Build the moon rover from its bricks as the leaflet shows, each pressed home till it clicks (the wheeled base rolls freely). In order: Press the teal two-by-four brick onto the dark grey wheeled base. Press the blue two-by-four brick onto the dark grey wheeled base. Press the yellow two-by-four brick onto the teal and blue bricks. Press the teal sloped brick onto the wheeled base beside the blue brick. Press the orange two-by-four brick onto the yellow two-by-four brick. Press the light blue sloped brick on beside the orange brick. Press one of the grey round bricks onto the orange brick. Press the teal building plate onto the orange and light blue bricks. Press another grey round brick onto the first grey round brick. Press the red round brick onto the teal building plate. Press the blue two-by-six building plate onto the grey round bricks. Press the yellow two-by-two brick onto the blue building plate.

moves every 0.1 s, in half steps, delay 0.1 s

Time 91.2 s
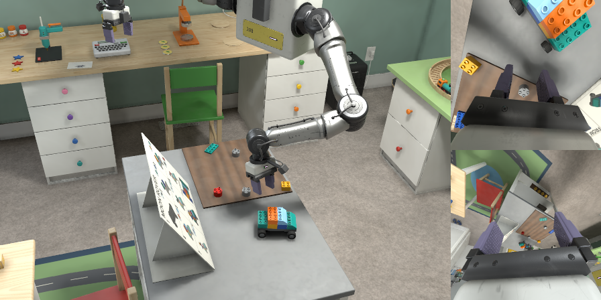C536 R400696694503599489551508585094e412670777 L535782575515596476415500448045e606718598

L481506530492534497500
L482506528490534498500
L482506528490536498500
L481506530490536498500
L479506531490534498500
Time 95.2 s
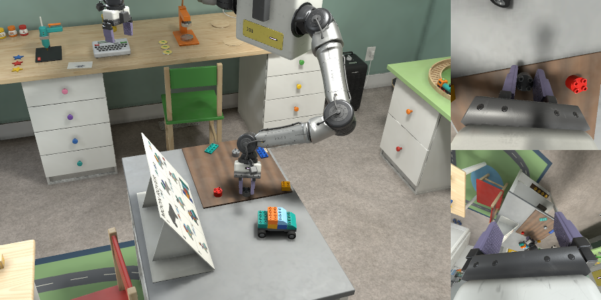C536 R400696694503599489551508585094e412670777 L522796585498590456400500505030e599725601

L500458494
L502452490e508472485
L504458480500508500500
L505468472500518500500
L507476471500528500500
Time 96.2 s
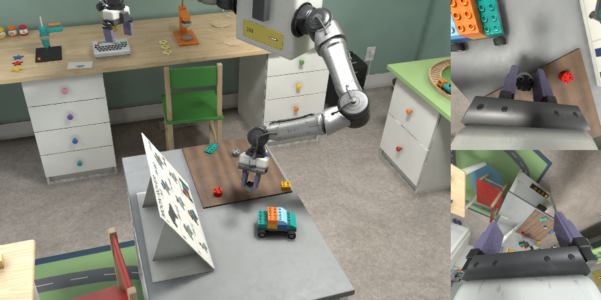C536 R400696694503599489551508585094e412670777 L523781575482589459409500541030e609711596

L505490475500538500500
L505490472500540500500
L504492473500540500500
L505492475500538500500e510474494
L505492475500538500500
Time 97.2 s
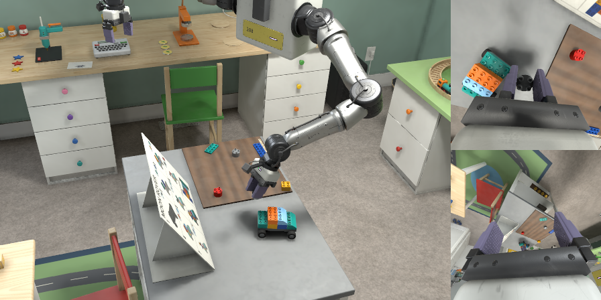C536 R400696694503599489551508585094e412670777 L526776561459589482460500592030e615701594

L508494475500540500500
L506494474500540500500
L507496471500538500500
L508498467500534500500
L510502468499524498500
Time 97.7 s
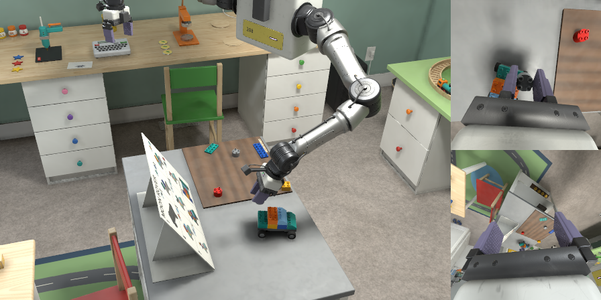C536 R400696694503599489551508585094e412670777 L528775553455589498494500600030e612701594

L509506471499514498500
L504512480
L502516490500502500500
L502514496
L502510499
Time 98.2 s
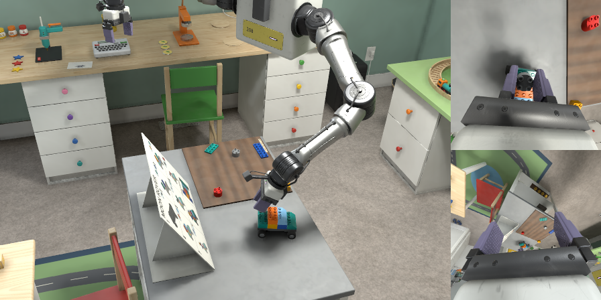C536 R400696694503599489551508585094e412670777 L530777548456590502504500600030e609704593

hold
hold
hold
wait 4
L500504500
L503508500
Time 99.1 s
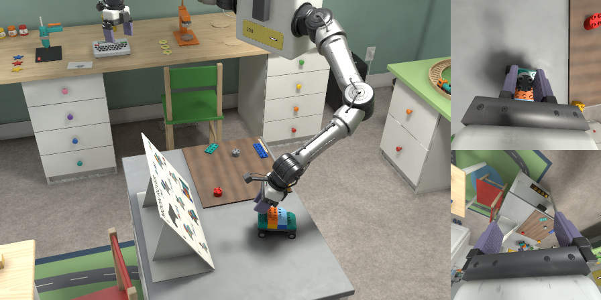C536 R400696694503599489551508585094e412670777 L530779548456590502504500600030e609704594

L501512502
L501514502
L500514500
L503514500
L503510500
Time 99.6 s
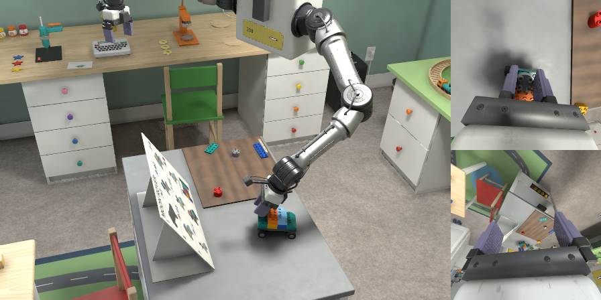C536 R400696694503599489551508585094e412670777 L530782548456590502504500600030e608706594

L503508500
L502506499
L503506500
L503506500
L503506500e499496498
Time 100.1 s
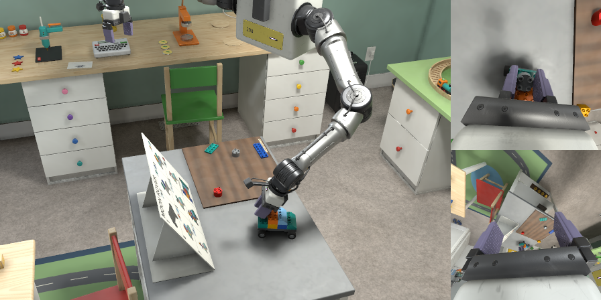C536 R400696694503599489551508585094e412670777 L531784548456590502504500600030e608707594

hold
L500504500
hold
L501504504
L501504502
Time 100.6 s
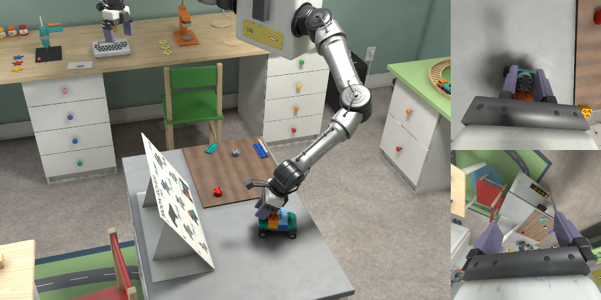C536 R400696694503599489551508585094e412670777 L531785548456590501504500600030e608707594

L502504499
L500506500
L500510500
L500514503500500500500
L501518504
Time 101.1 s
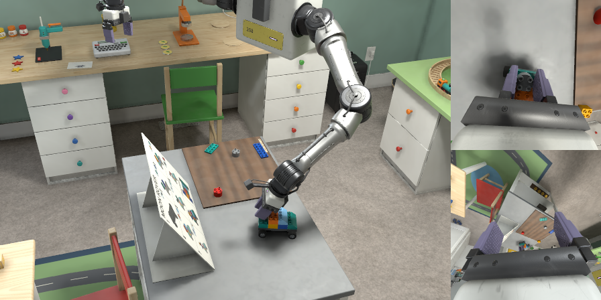C536 R400696694503599489551508585094e412670777 L531786548456590502504500600030e607707594

L501518507
L505522509502500499500
L505524509
hold
hold
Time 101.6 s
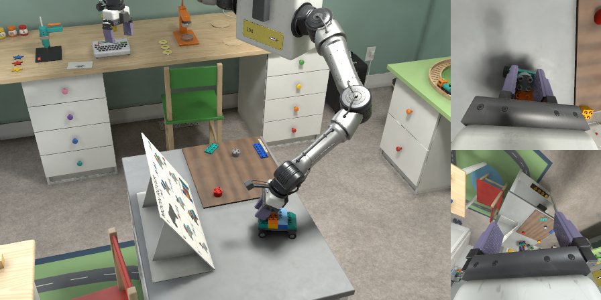C536 R400696693503599489551508585094e412670777 L531786548455589502504500600030e608707594

L502516506
L503508503500500500500
L500504500
L499500498500500500510
L499500498500500500508
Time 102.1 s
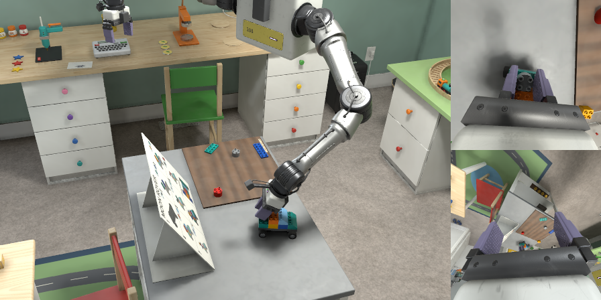C536 R400696694503599489551508585094e412670777 L531786548455589502504500600030e608708594

hold
L500500500
hold
hold
L500498500
L500488500
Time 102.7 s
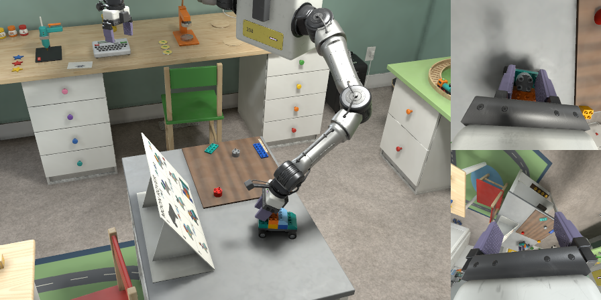C536 R400696694503599489551508585094e412670777 L531785548455589502504500600038e607707594

L500474500
L498464504
L496460514
L487468540500502500500
L478482563500504500540e517480499
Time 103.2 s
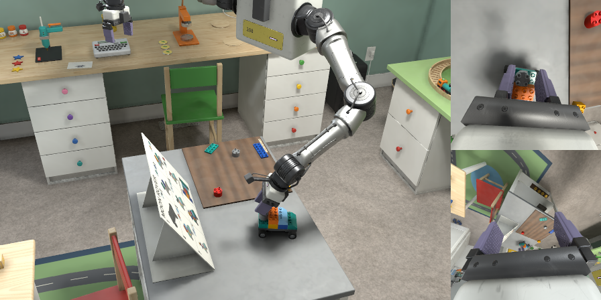C536 R400696694503599489551508585094e412670777 L530777550455589501504500600038e612703594

L469496584500510500500e510486499
L467504597500512500500
L465510604500514500500
L463514605502514499500
L463514602502514499500
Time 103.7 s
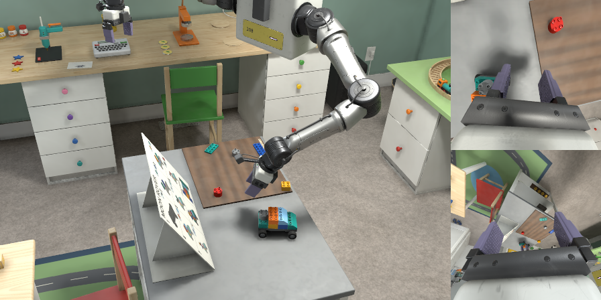C536 R400696694503599489551508585094e412670777 L522777575456589505514501599062e612702594

L465512604500514500500
L465512604500514500500e475514498
L465512604500512500500
L463512602500512500500
L466514602502514499500
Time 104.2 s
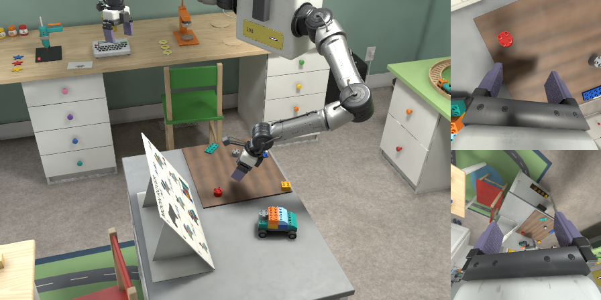C536 R400696694503599489551508585094e412670777 L512781602457590510525501597078e605708594

L465514604503514500500
L465512604500514500500
L463512602500514500500
L465512601500514500500e442534512
L466512602500514500500
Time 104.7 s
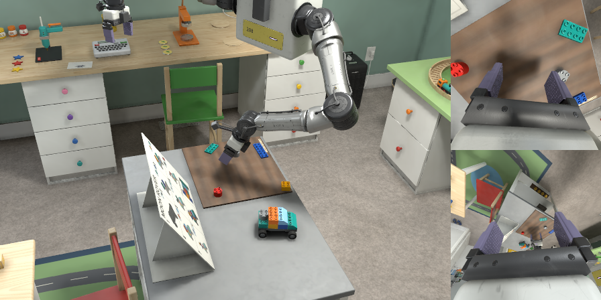C536 R400696694503599489551508585094e412670777 L502784630459590516538500593078e592718597

L467510599500512500500
L470512586502510499500
L478508566500506500500
L485506544
L491504529500502500500
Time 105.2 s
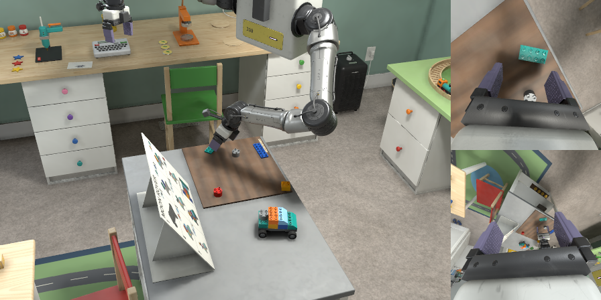C536 R400696694503599489551508585094e412670777 L494787653461590520546500589078e579727602

L493502516
L497500508
L498500504
hold
hold
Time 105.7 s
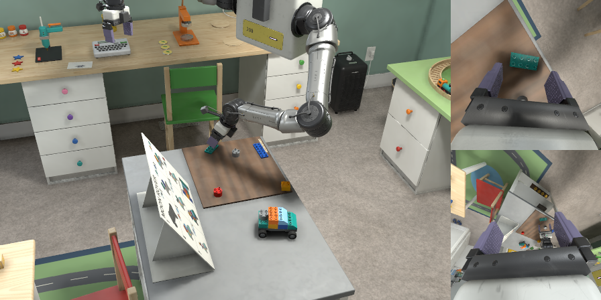C536 R400696694503599489551508585094e412670777 L493787656461590520546500589078e577728603

hold
hold
L493510504
L481520508
L469534513
L465544514
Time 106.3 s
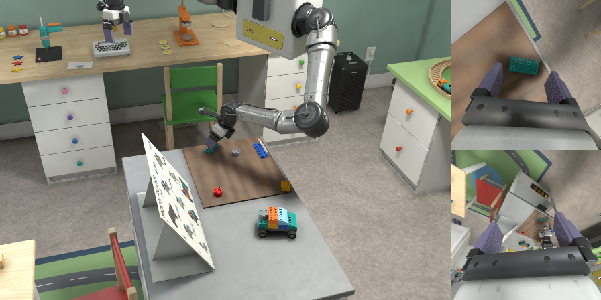C536 R400696694503599489551508585094e412670777 L488793658461590520546500589078e574730606

L475540511
L490528503
L498514501
Le496496498
hold
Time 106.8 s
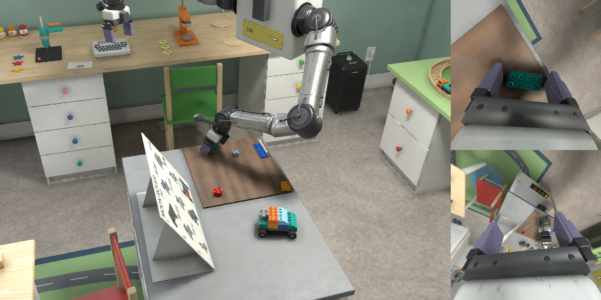C536 R400696694503599489551508585094e412670777 L486798659461590520546500589078e570733609

L499498498500500500460
L502500499500500500460
L500500500500500500460
L500500500500500500460
L500500500500500500460
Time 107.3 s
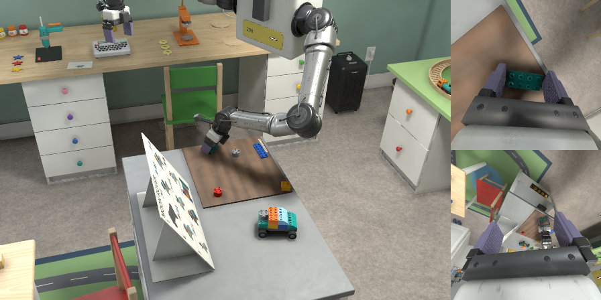C536 R400696694503599489551508585094e412670777 L485798659461590520546500589063e570733608

L500500500500500500490
L500500500500500500490
L500500500500500500490
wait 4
L500488500
L500474500
L502462496
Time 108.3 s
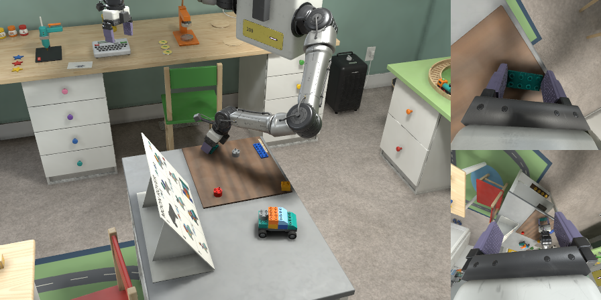C536 R400696694503599489551508585094e412670777 L486795659461590520546500589062e570732608

L505454490
L515454471
L525460450500498500500
L537470426500494500500
L542480414502490499500
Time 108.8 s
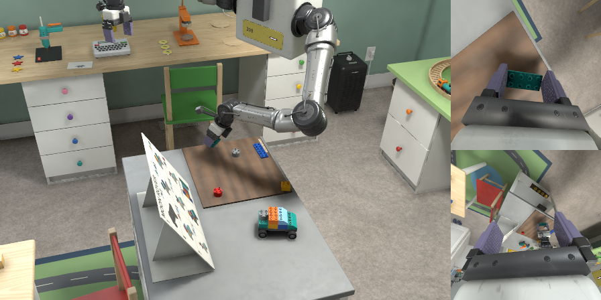C536 R400696694503599489551508585094e412670777 L491785649460590519544501590062e578724601

L546484409500488500500
L547486407500488500500
L547488407500488500500e564456480
L546488406500488500500
L546486406500490500500
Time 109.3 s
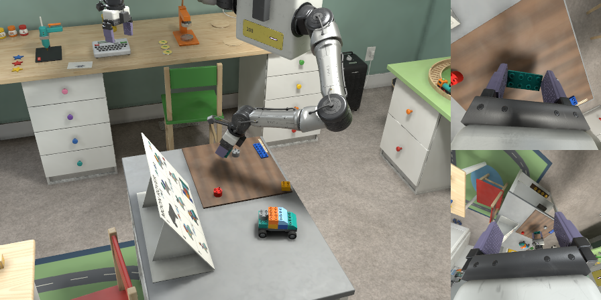C536 R400696694503599489551508585094e412670777 L504781624458590515534500594062e597713595

L547488407500490500500
L547488407500488500500
L547488407500488500500
L547486407500488500500
L547486407499488498500
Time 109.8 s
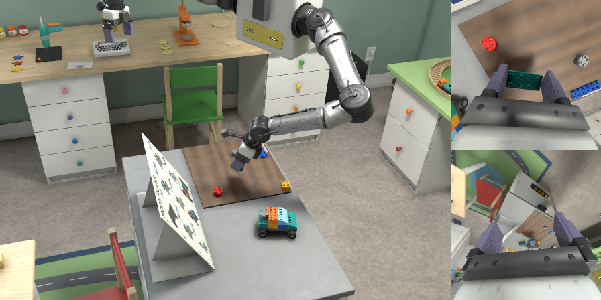C536 R400696694503599489551508585094e412670777 L515777601457590511525500597062e612704594

L546486406499488498500
L546488406500488500500e527474501
L547488407500488500500
L547486407500490500500
L547488407500490500500
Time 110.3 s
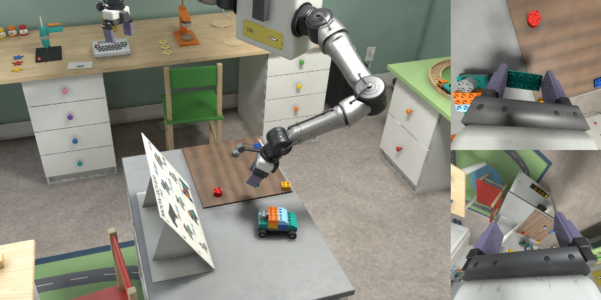C536 R400696694503599489551508585094e412670777 L530773573456590506514500599062e620698595

L547490407498488501500
L546492409498488501500
L544498416499490498500
L534506435
L521512456500498500500
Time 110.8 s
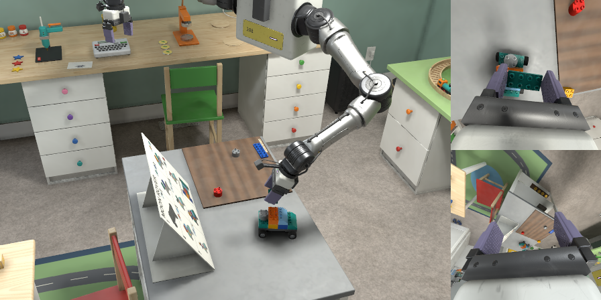C536 R400696694503599489551508585094e412670777 L541772552456590502505500600062e621698596

L512516477
L505518490
L502514496
L500508500
L500504500
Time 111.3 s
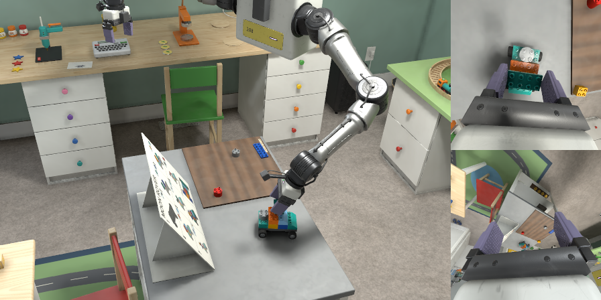C536 R400696694503599489551508585094e412670777 L543776547456590502505500600062e619700595

hold
hold
hold
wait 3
L500502500e497494497
L502506499
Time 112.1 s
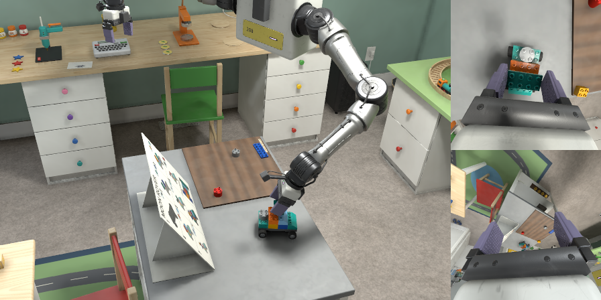C536 R400696694503599489551508585094e412670777 L543776547456590502505500600062e619700595

L502510499
L501514502
L498516501
L500514500
L500510500
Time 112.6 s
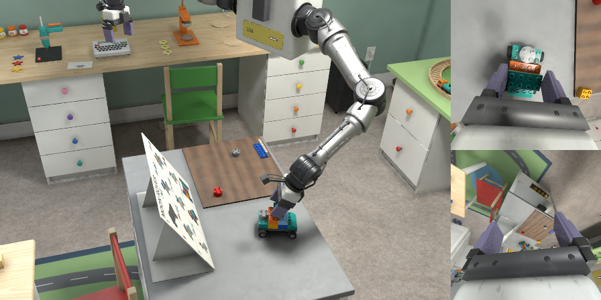C536 R400696694503599489551508585094e412670777 L543780547456590502505500600062e618701595

L500508500
L500506500
L500504500
L500502500
L500502500
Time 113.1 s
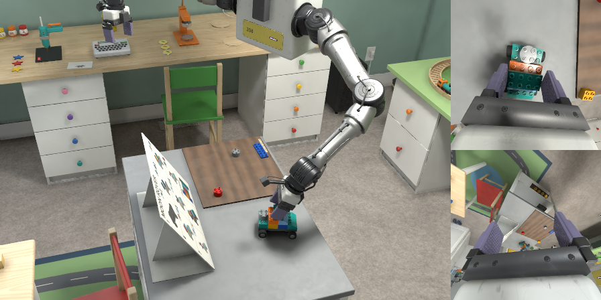C536 R400696694503599489551508585094e412670777 L543781547456590502505500600062e617702595

L500502500
L500504503
hold
L501504504
L500504503
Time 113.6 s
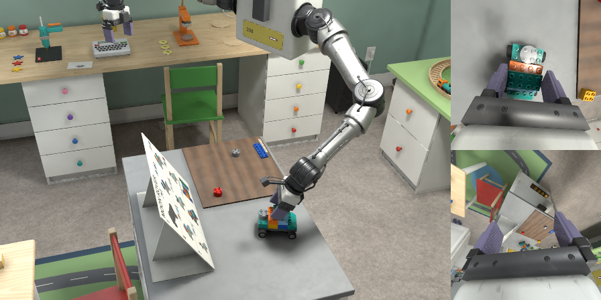C536 R400696694503599489551508585094e412670777 L543782547456590501505501600062e617702595

L500504500
L500508500
L500512503
L501516504502500499500
L502520506
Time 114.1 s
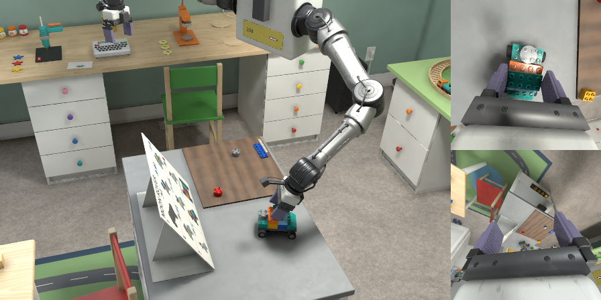C536 R400696693503599489551508585094e412670777 L543782547456590502505500600062e617703595

L502526509
L502528512502500499500
L503528513
L505532515503500497500
L504532517
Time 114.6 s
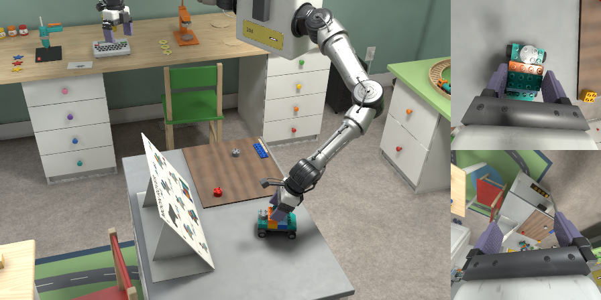C536 R400696693503599489551508585094e412670777 L543783547456590502505500600063e617703596

hold
hold
hold
hold
L502520512
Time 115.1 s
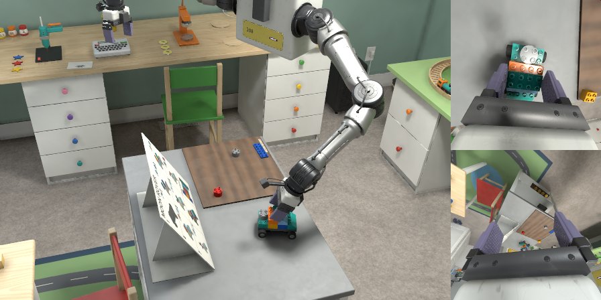C536 R400696693503599489551508585094e412670777 L543783547456590502505500600063e617703596

L501510504502500499500
L500506503500500500500
L498502501500500500510
L500500500500500500508
L500500500
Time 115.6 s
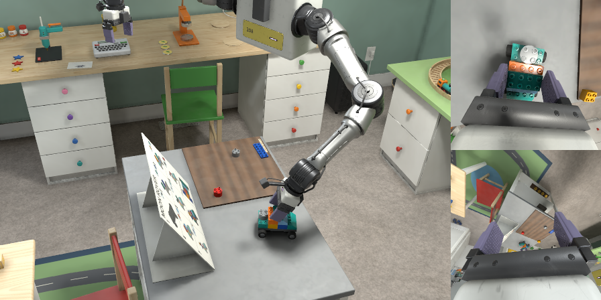C536 R400696694503599489551508585094e412670777 L543783547456590502505500600065e617703595

hold
L500498500
L500488500
L500476500
L500464503
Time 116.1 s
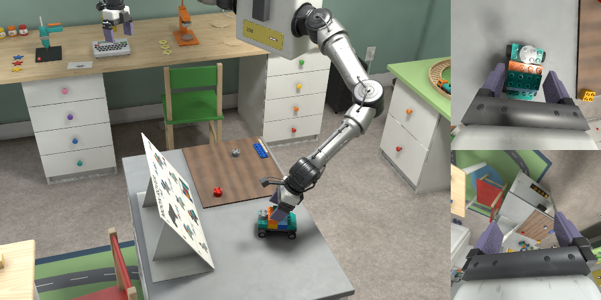C536 R400696694503599489551508585094e412670777 L543780547456590502504500600071e618702595

L496460511
L492468533500496500500
L486482557500492500475e523476502
L480496578500482500500
L476506592500474500500
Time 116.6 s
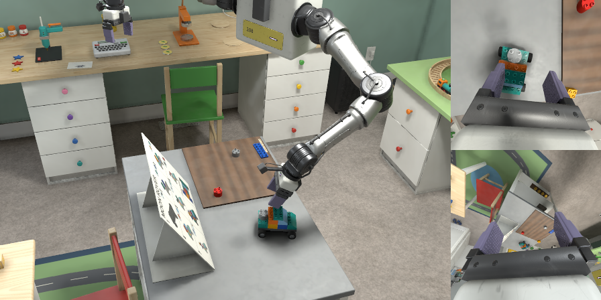C536 R400696694503599489551508585094e412670777 L539774561456590497495501600071e624696596

L473512601502470499500
L473514601503468500500
L474514599503468500500
L474516599502468499500
L474514599500468500500
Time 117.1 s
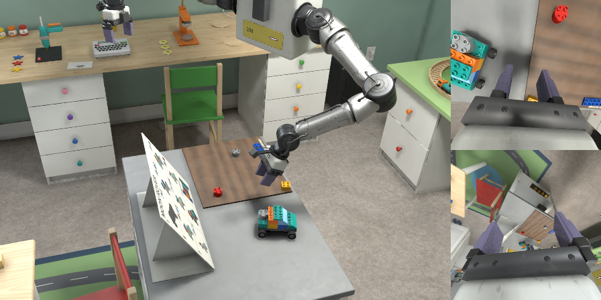C536 R400696694503599489551508585094e412670777 L533777586459590487469500595046e625700597

L474514599500468500500
L475514600500468500500
L474514599500468500500
L475516600502468499500e450560509
L475516600502468499500e444564511
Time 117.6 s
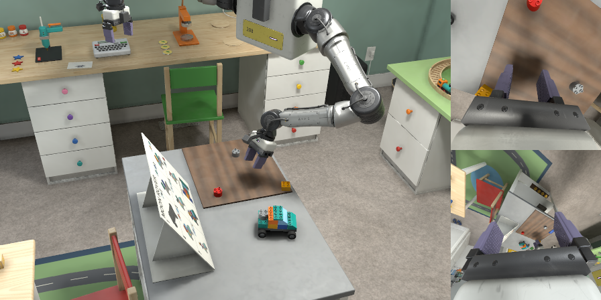C536 R400696694503599489551508585094e412670777 L526781613465591475442500582046e616714599

L475514600500468500500e437572519
L475514600500470500500e432578529
L475514600502470499500e429578537
L477516596502470499500e428576545
L479512583502476499500e440564543
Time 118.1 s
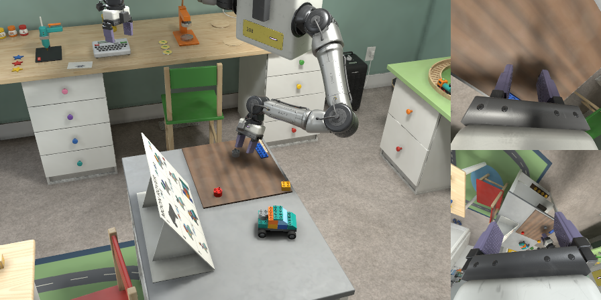C536 R400696694503599489551508585094e412670777 L519785639474591467421500562046e597734608

L483510567500486500500e453548537
L489506543500494500500
L494504526
L496502517
L498502510500500500500
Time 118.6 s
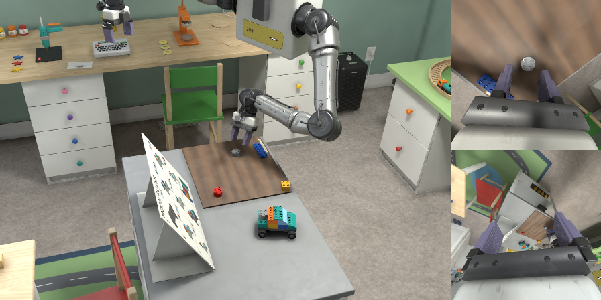C536 R400696694503599489551508585094e412670777 L516786651476591466417500556046e589742614

hold
hold
hold
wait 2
L494510492
L487520482
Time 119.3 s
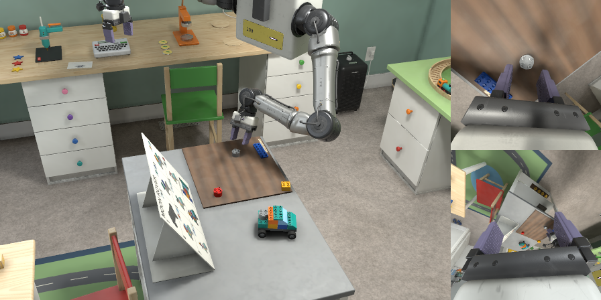C536 R400696694503599489551508585094e412670777 L516787651476591466417500556046e589743615

L479534473
L478544471
L484540482
L494528492e496502501
L499514498
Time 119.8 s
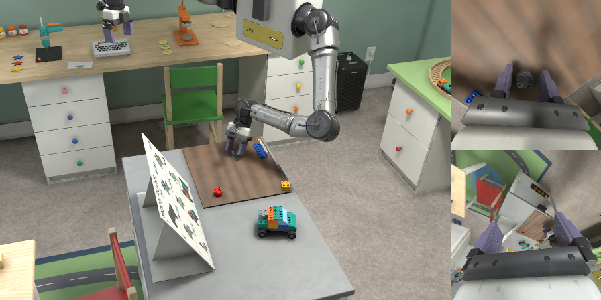C536 R400696694503599489551508585094e412670777 L511797646477591466417500556046e588743615

hold
L500500500
L500500500500500500460
L500500500500500500460
L500500500500500500460
L500500500500500500460
L500500500500500500465
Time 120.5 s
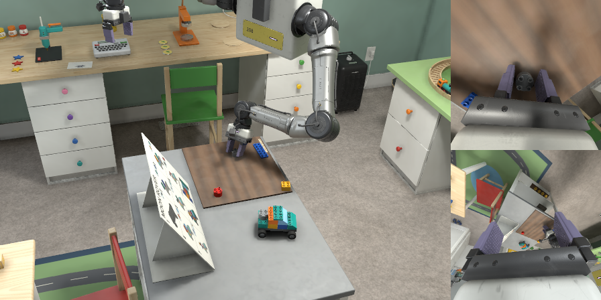C536 R400696694503599489551508585094e412670777 L511797646476591466417500556031e588743615

hold
hold
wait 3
L500488500
L502474499
L500460494
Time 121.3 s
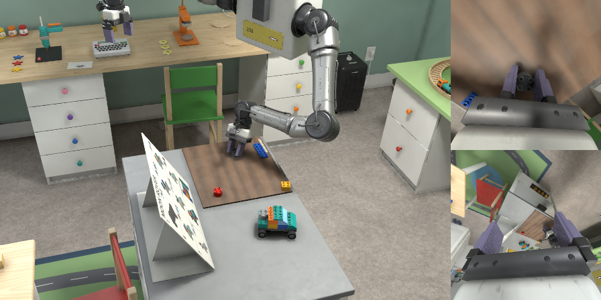C536 R400696694503599489551508585094e412670777 L511794646476591466417500556030e588742614

L501454489
L505456472500504500500
L510462450500510500500e526456462
L515470425500518500500e542440454
L517476409500526500500e556430452
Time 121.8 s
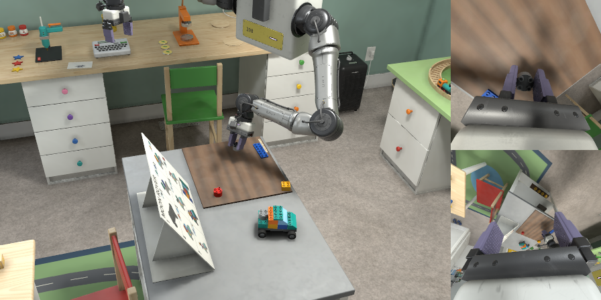C536 R400696694503599489551508585094e412670777 L513784637474591467420500561030e594733606

L518480404500532500500
L518482401500534500500
L519484399500534500500
L519484399500534500500
L519484399500532500500
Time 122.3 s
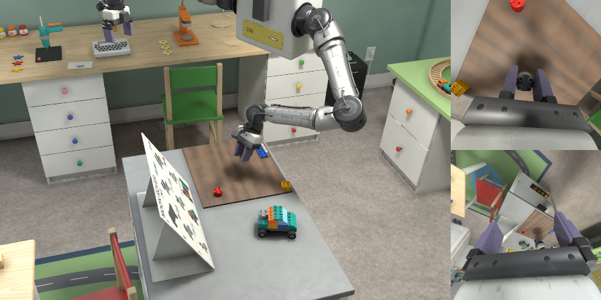C536 R400696694503599489551508585094e412670777 L518779608465591477445500583030e610714598

L518484401500532500500
L519484402500534500500
L521482401500534500500e521452490
L521482401500534500500e513456491
L519484399500534500500
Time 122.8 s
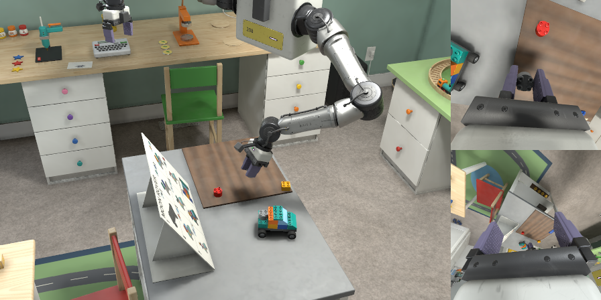C536 R400696694503599489551508585094e412670777 L523775584460591488470500595030e617701595

L519486402500534500500
L519486402498534501500
L520488404498530501500
L518494411499526498500
L513502431499518498500
